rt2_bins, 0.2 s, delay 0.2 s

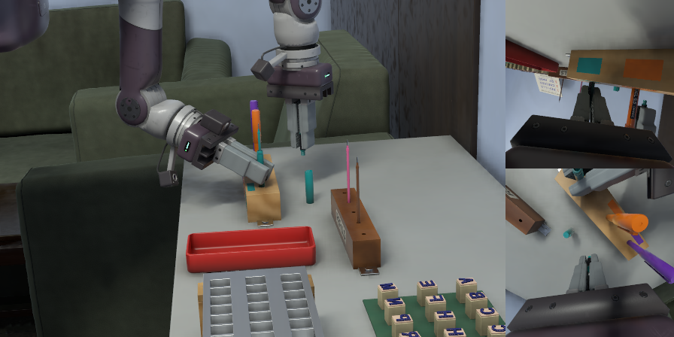R 526 -26 87, 1 0 -100, -72 70 -1, 8. L 436 -104 69, 71 -55 -43, 61 79 0, 9. Base. Camera 165 -1286 466, 20 93 -31, 97 -23 -6

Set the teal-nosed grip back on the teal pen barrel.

0 114 116 156 127 128 117 255 128 128 128 128 128 128 255 128 128 128
